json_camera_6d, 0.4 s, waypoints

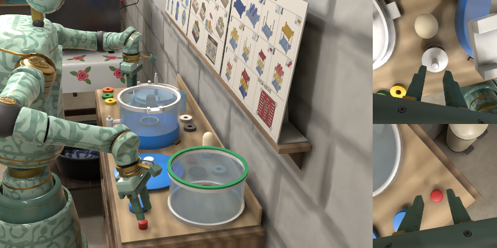R -116 235 1301, 23 90 36, -29 42 -86, 40. L -218 -141 1932, -2 90 44, -30 41 -86, 30. Base. Camera 848, 2 -90 -44
{"right": {"position": [-0.116, 0.235, 1.301], "rotation": [0.926, -0.095, -0.364, -0.294, 0.421, -0.858], "gripper": 0.040}, "left": {"position": [-0.218, -0.141, 1.932], "rotation": [0.953, 0.149, -0.262, -0.301, 0.410, -0.861], "gripper": 0.030}, "base": [0.000, 0.000, 0.000]}

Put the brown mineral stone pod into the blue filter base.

{"right": {"position": [-0.116, 0.235, 1.301], "rotation": [0.926, -0.095, -0.364, -0.294, 0.421, -0.858], "gripper": 0.040}, "left": {"position": [-0.219, -0.093, 1.956], "rotation": [0.954, 0.146, -0.264, -0.301, 0.403, -0.865], "gripper": 0.030}, "base": [0.000, 0.000, 0.000]}
